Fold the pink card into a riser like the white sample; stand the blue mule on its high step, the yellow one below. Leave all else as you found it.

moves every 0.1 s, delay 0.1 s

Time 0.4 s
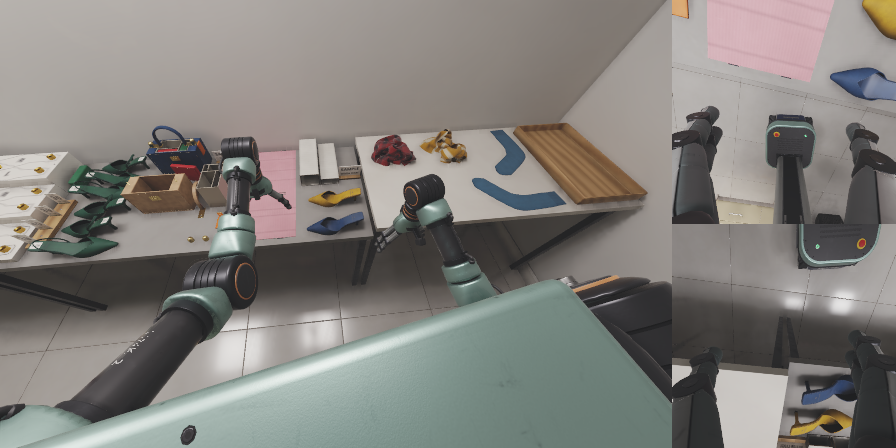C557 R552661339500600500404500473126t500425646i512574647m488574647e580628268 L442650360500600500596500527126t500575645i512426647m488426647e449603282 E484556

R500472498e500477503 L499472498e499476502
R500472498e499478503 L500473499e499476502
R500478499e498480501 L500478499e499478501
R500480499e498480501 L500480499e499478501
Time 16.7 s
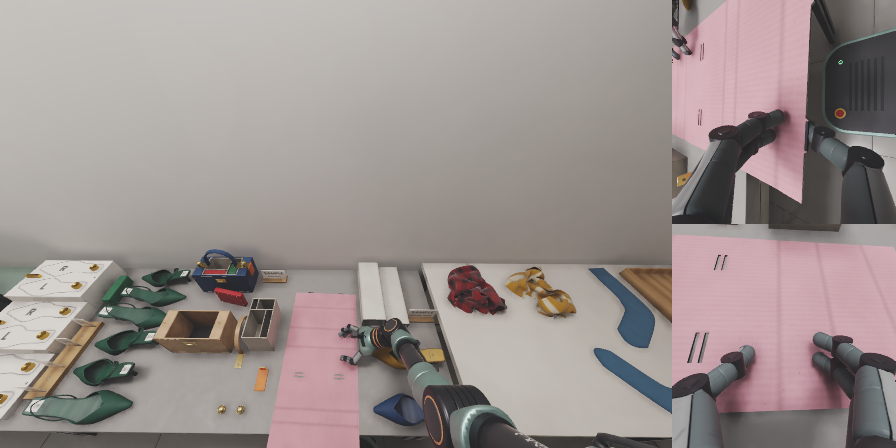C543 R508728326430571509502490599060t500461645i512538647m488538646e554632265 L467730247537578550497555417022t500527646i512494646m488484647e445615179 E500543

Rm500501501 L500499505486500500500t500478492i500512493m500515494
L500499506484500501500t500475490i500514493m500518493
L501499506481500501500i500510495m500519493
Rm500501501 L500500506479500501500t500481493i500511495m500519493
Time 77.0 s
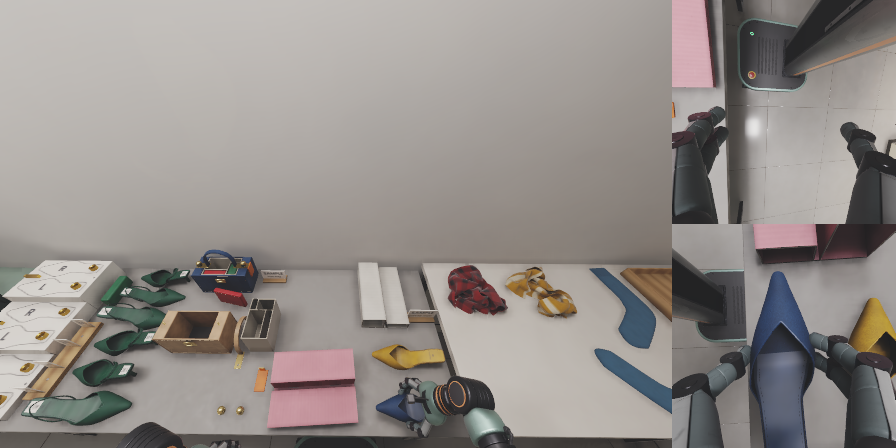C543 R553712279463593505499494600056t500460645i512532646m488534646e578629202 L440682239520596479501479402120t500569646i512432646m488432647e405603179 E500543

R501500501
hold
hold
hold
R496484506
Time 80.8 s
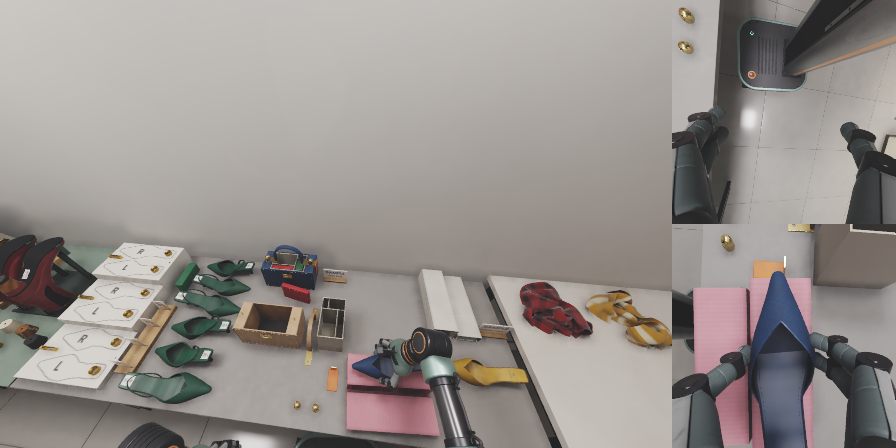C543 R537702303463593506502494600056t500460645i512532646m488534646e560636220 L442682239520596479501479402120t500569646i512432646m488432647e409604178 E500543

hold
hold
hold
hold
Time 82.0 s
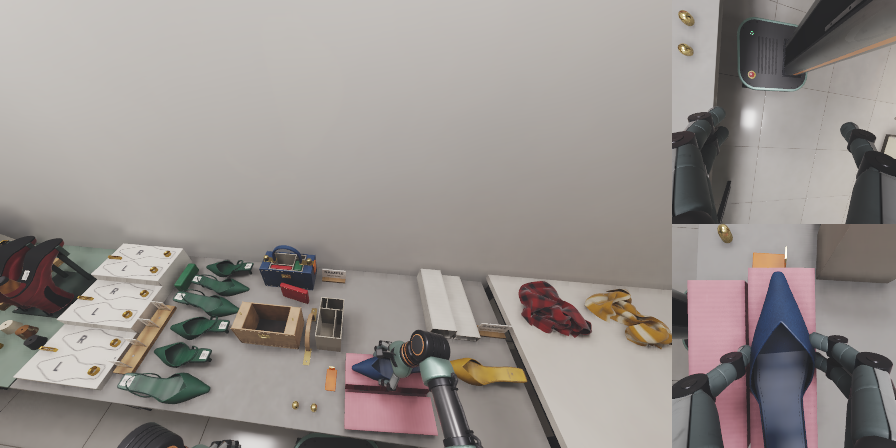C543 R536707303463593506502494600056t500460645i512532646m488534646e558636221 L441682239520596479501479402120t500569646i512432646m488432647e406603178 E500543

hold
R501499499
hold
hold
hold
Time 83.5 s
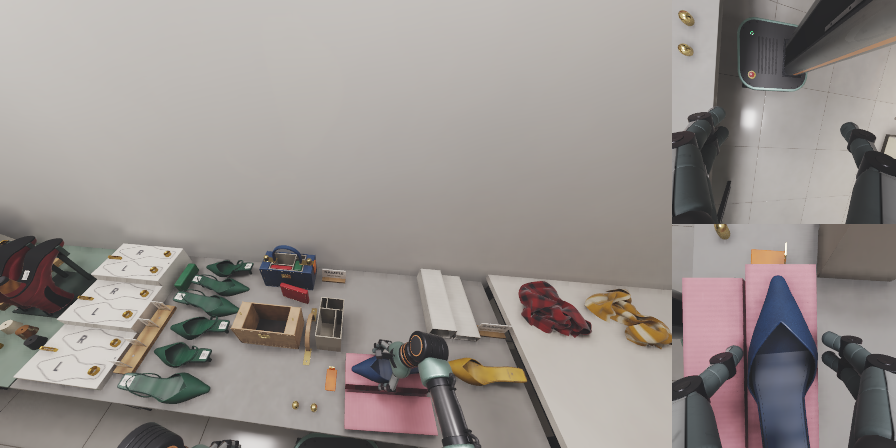C543 R536708303463593506502494600090t500445646i512551647m488552647e558636222 L441682239520596479501479402120t500569646i512432646m488432647e406603179 E500543

Ri500501500
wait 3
R501498500
R503495499
R506486499
R511472498
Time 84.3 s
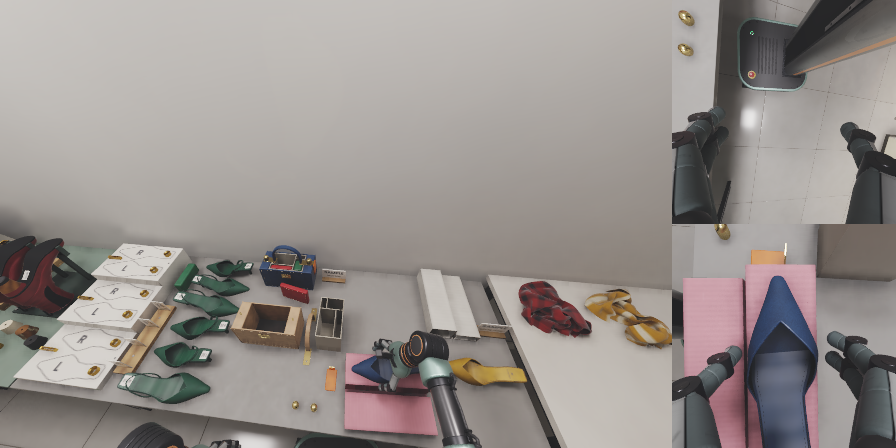C543 R537707302463593506502494600089t500447646i512552647m488552647e559636221 L441682239520596479501479402120t500569646i512432646m488432647e406603178 E500543

R518463497500501500500
R525459496
R534470497500501500500
R546486499501502500500
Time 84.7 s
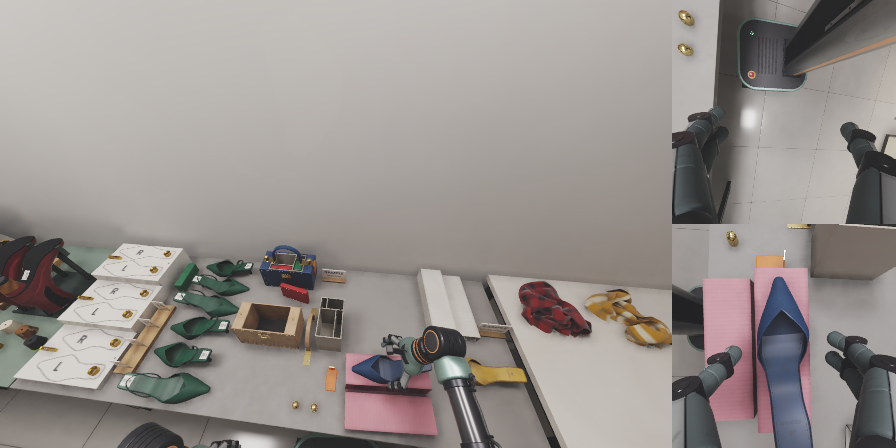C543 R543694302463593507503494600089t500447646i512552647m488552647e566636218 L441682239520596479501479402120t500569646i512432646m488432647e406603179 E500543

R553499500501503501500
R557502499502504501500
R556501499502504500500
R556500499502504499500
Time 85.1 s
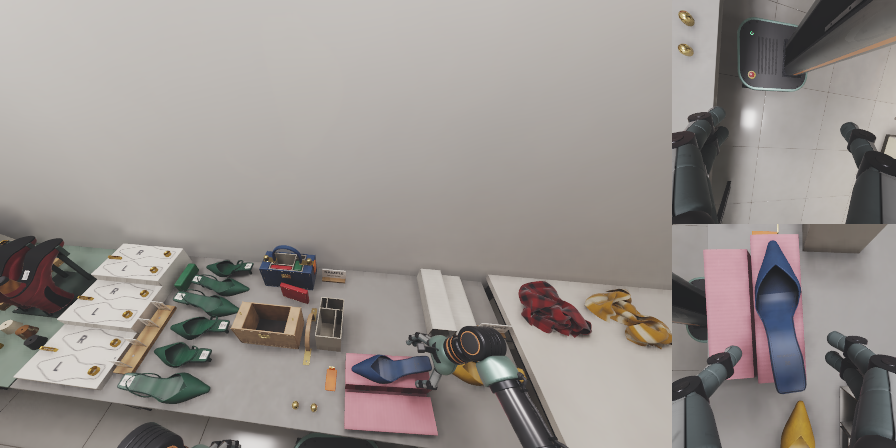C543 R565691301463592511507491599089t500447646i512552647m488552647e599625217 L440682239520596479501479402120t500569646i512432646m488432647e405603178 E500543

R556500500502504499500
R555500500502503500500
R555500500502503500500
R557500499502504500500
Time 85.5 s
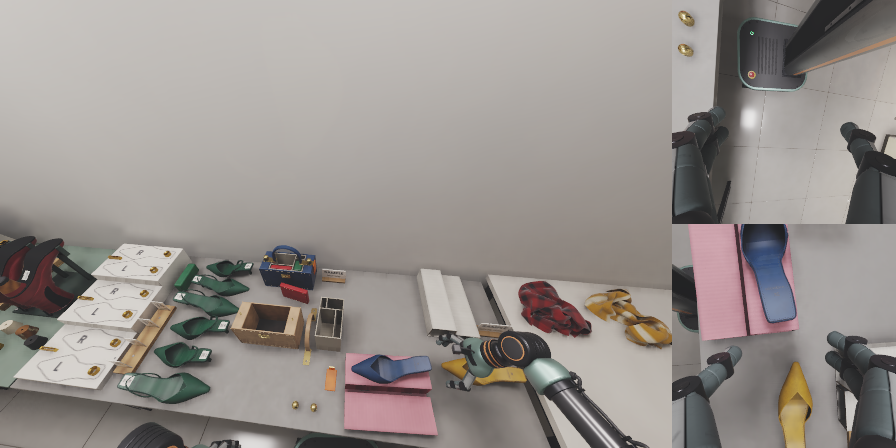C543 R588691302464592514512489599089t500447646i512552647m488552647e619610219 L440682239520596479501479402120t500569646i512432646m488432647e405603179 E500543

R556501499502504500500
R555503499502504499500
R553509500502503499500
R548519499502503499500
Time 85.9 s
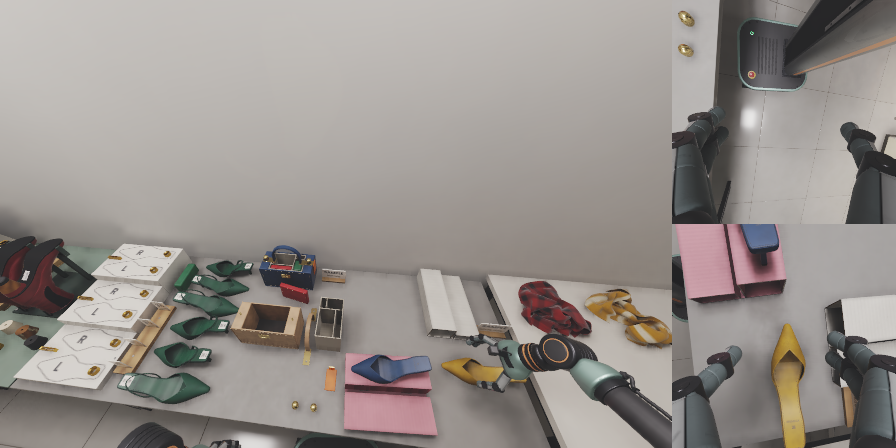C543 R612692302466592519517486598089t500447646i512552647m488552647e627600222 L440682239520596479501479402120t500569646i512432646m488432647e405603179 E500543

R536532500
R520545500
R506541500500501500500
R499522500
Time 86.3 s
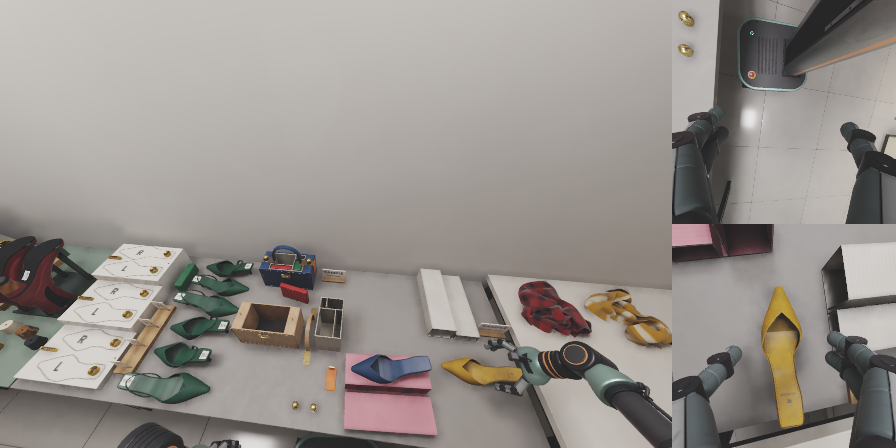C543 R624704302466592521519485597089t500447646i512552647m488552647e621609226 L440682239520596479501479402120t500569646i512432646m488432647e405603179 E500543

hold
R499500499
hold
hold
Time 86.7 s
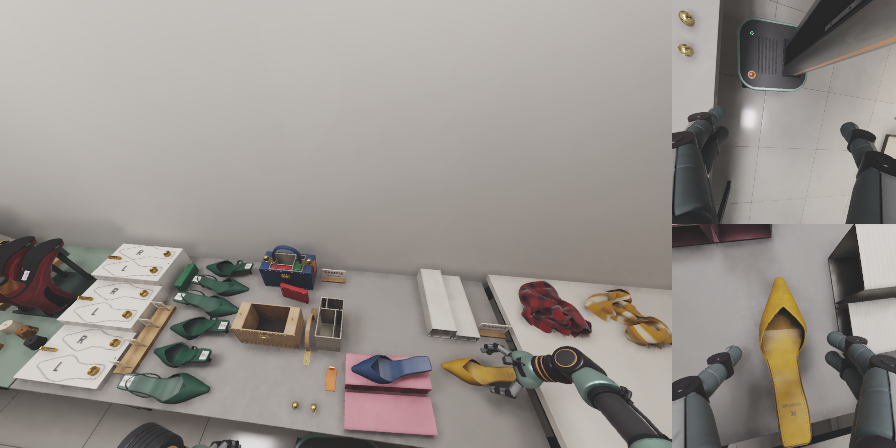C543 R625710302466592521520485597089t500447646i512552647m488552647e617613228 L440682239520596479501479402120t500569646i512432646m488432647e405603178 E500543

hold
hold
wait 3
R498498499
hold
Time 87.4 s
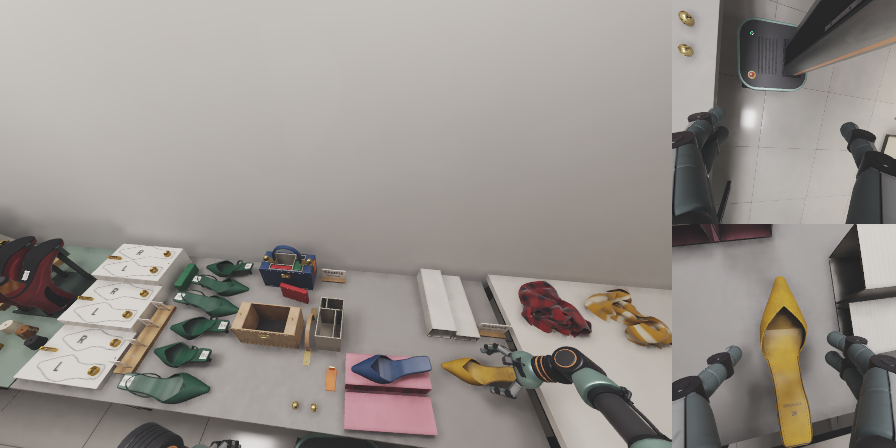C543 R624710302466592521520485597089t500447646i512552647m488552647e617613228 L440682239520596479501479402120t500569646i512432646m488432647e405603179 E500543

R498499500
hold
hold
R494517504t500504500i500496500m500497500
R488535508500499500500t500512500i500488500m500489500
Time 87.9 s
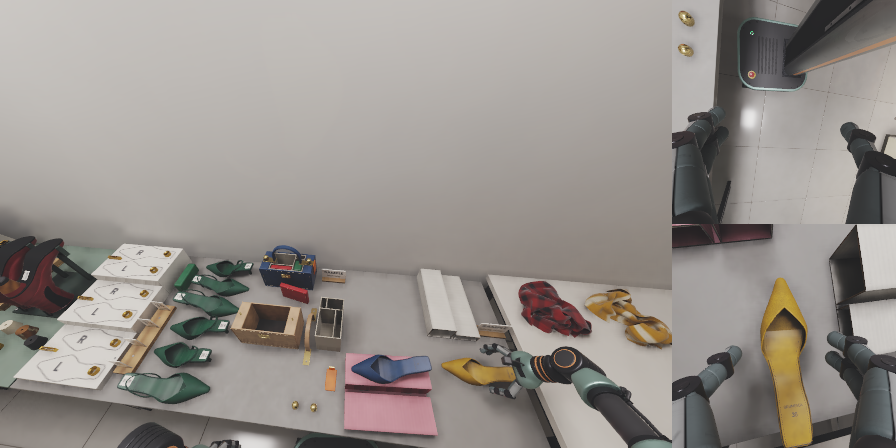C543 R624710302466592521520485597088t500447646i512552647m488552647e616615229 L440682239520596479501479402120t500569646i512432646m488432647e405603179 E500543

R484540509i500488500
R487531508t500509500i500488500m500489500
R491522505t500505500i500488500m500489500
R494514503t500503500i500489500m500488500
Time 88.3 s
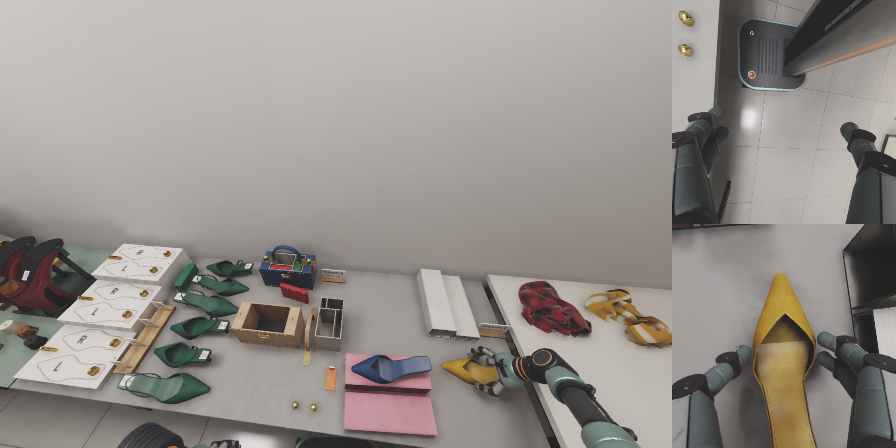C543 R619725305466592521519485597065t500458646i512539647m488541647e606623240 L440682238520596479501479402120t500569646i512432646m488432647e405603178 E500543

R497506501t500498500i500498500m500497500
R498504499t500510499i500493499m500493499
Rt500521497i500487497m500487497
Rt500523496i500484497m500484497
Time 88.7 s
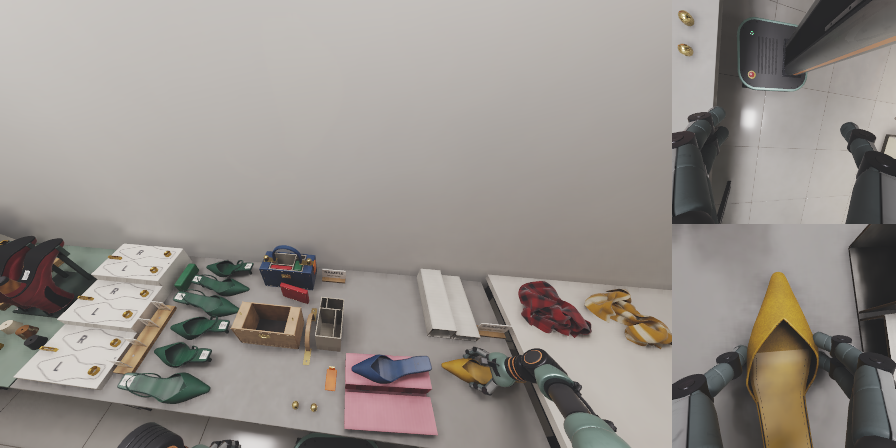C543 R618727306466592521519485597064t500457646i512536647m488538647e605624242 L440682239520596479501479402120t500569646i512432646m488432647e405603179 E500543

Rt500526495i500479496m500480496
Rt500525495i500479496m500479496
Rt500525495i500479496
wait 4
R500499498
R500491499
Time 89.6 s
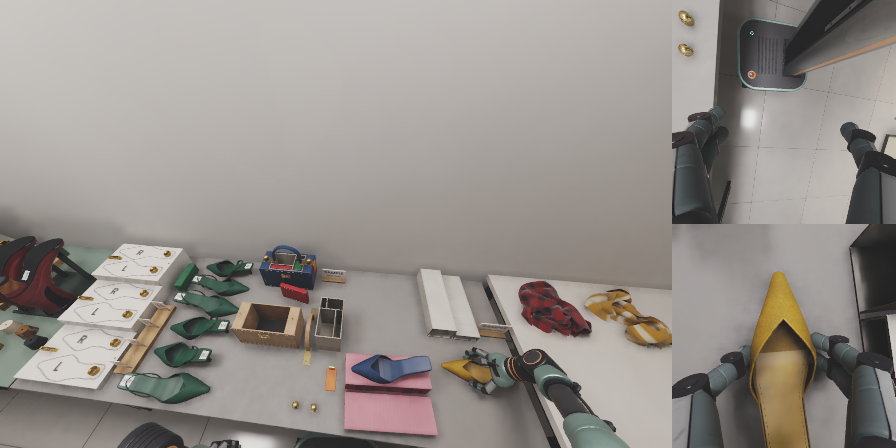C543 R618727306466592521519484597056t500461645i512533646m488534646e605624241 L440682239520596479501479402120t500569646i512432646m488432647e405603179 E500543

R500481499
R501465500
R500455499
R499466499
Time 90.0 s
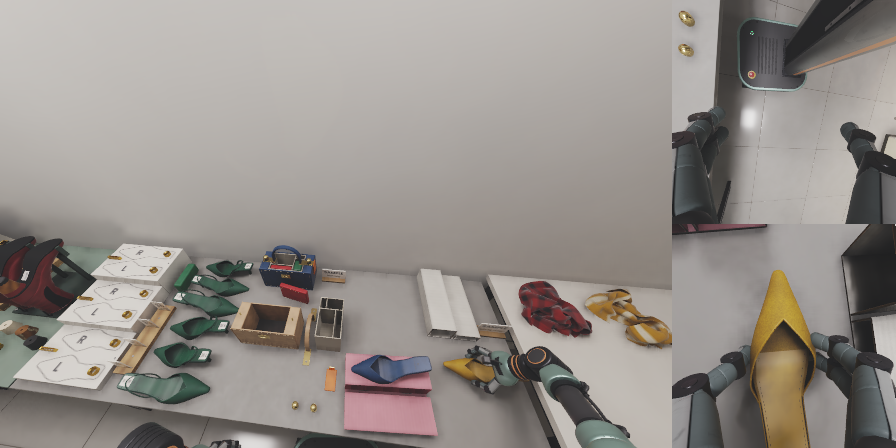C543 R618718306466592521519485597056t500461645i512533646m488534646e611619231 L440682238520596479501479402120t500569646i512432646m488432647e405603178 E500543

hold
hold
hold
R499499500
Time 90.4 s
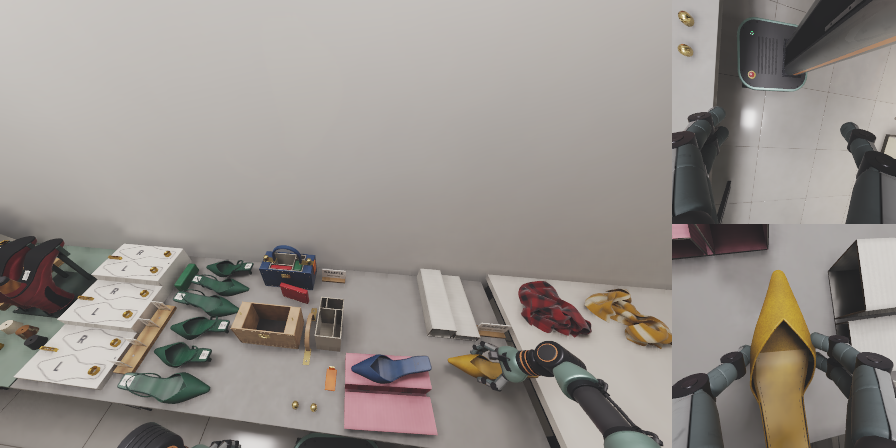C543 R618712306466592521519485597056t500461645i512533646m488534646e613617230 L440682239520596479501479402120t500569646i512432646m488432647e405603179 E500543

R498497497
R491489482500497499500
R482481465500495499500
R473483454500493500500
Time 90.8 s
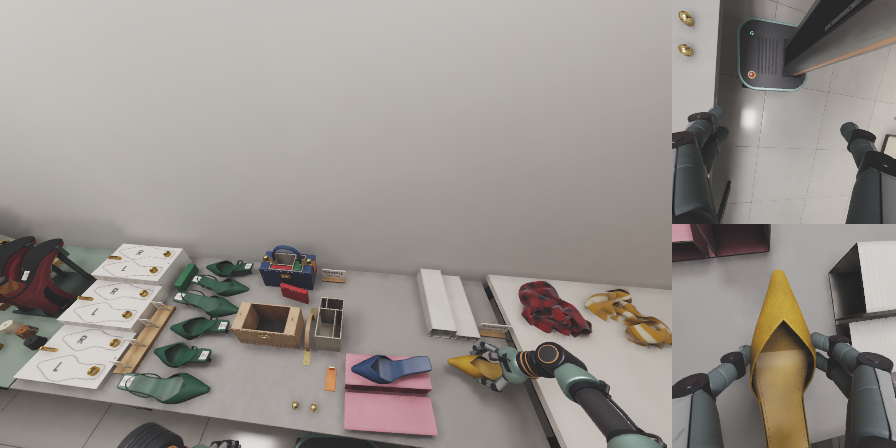C543 R615710301466592520517485597056t500461645i512533646m488534646e617613222 L440682238520596479501478402120t500569646i512432646m488432647e405603178 E500543

R469491452500493501500
R468497454500493500500
R466498456500493500500
R461499463500494500500
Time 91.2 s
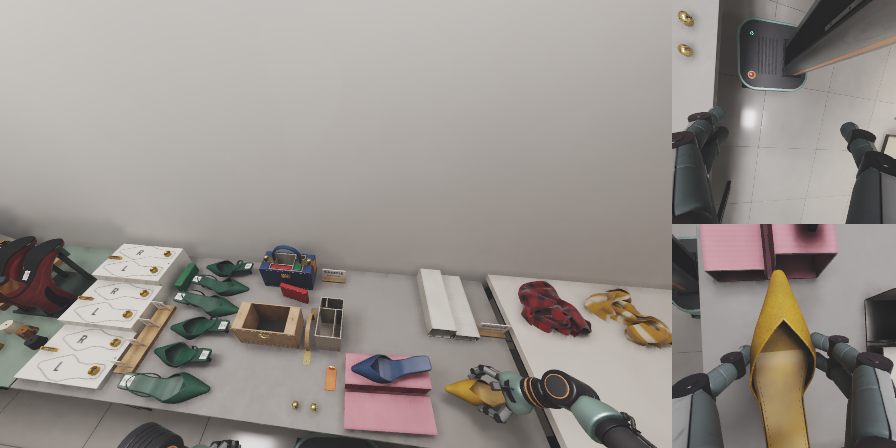C543 R603706282464592517507485599056t500461645i512533646m488534646e621603209 L440682239520596479501479402120t500569646i512432646m488432647e405603179 E500543

R456500473500496501500
R449500485
R444501494499499500500
R443502502
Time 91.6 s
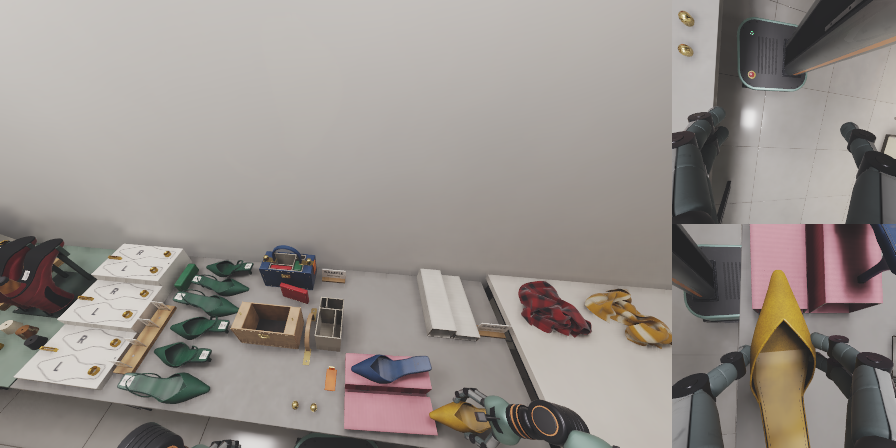C543 R584707272463592515503485599056t500461645i512533646m488534646e611608199 L440682239520596479501479402120t500569646i512432646m488432647e405603179 E500543

R445504504
R445505504
R445506505
R445507504
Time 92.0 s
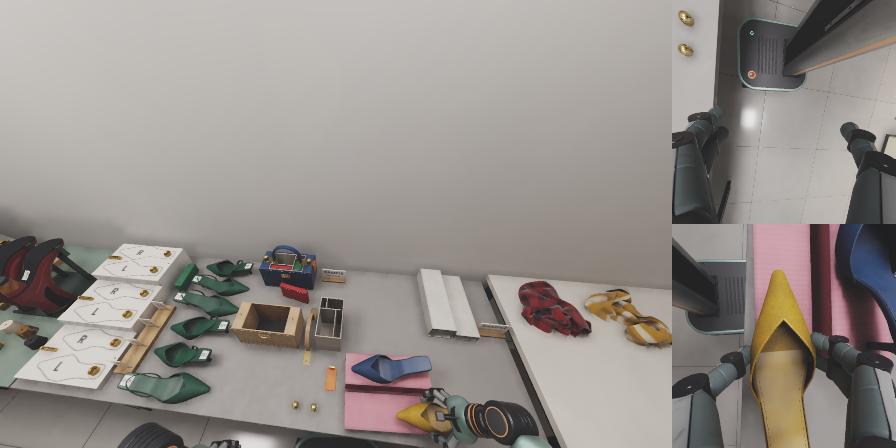C543 R564709273463592514502485599056t500461645i512533646m488534646e593619195 L440682239520596479501479402120t500569646i512432646m488432647e405603179 E500543

R447507504
R451508503
R459508503
R472511501
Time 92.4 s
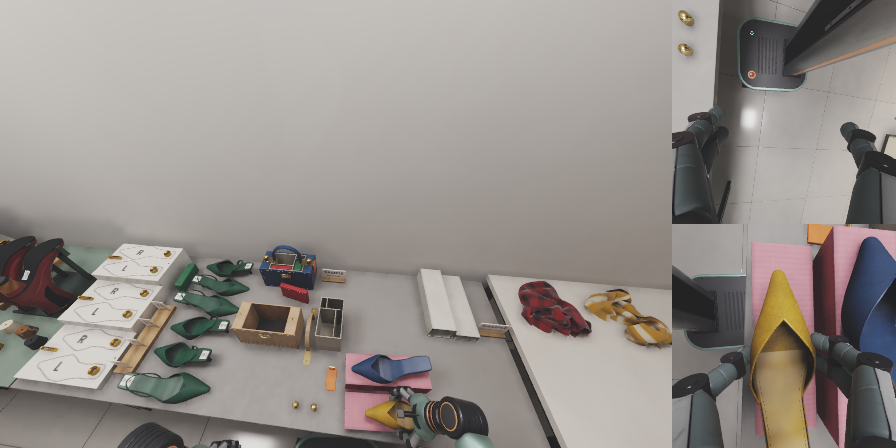C543 R541712275463592514502485599056t500461645i512533646m488534646e561627194 L441682239520596479501479402120t500569646i512432646m488432647e406603179 E500543

R484513501
R494509501
hold
R501500500
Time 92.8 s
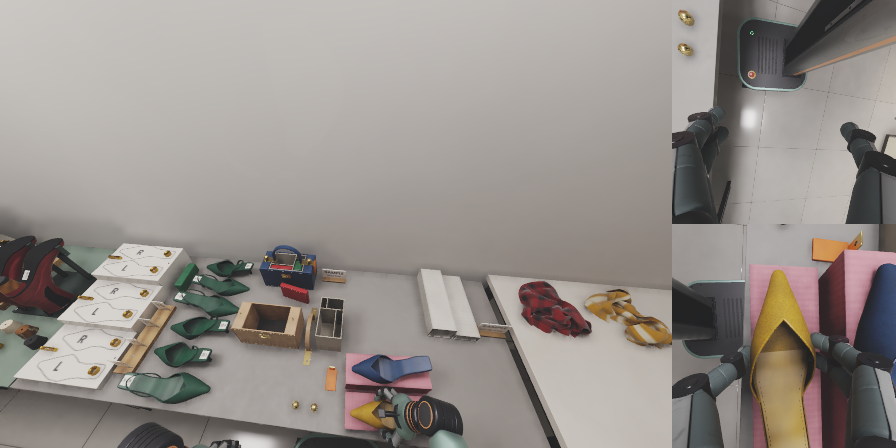C543 R535716275463592514502485599056t500461645i512533646m488534646e556627196 L441682239520596479501479402120t500569646i512432646m488432647e406603179 E500543

hold
Rt500518497i500486498m500487498
Rt500506499i500495499m500495499
Rt500499500i500501500m500501500
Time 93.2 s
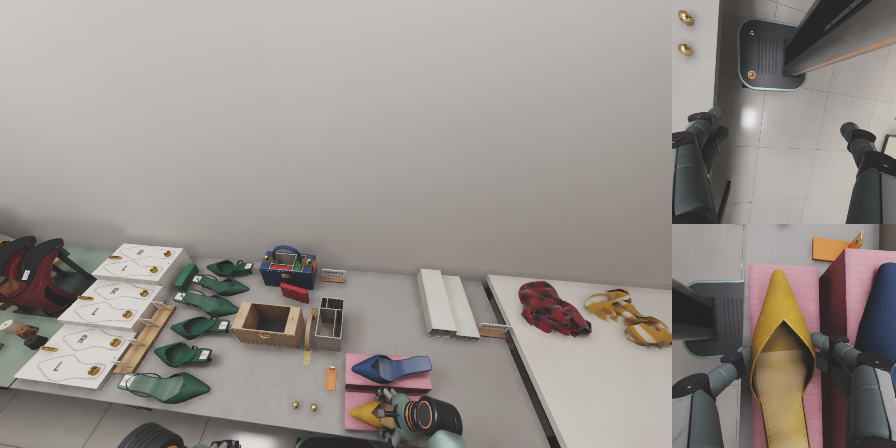C543 R535717275463592514502485599057t500460645i512534646m488535647e556627196 L441682239520596479501479402120t500569646i512432646m488432647e406603179 E500543

Rt500498500i500502500m500502500
Rt500498500i500503500m500503500
Rt500497500i500504500m500503500
Rt500492500i500512500m500511500
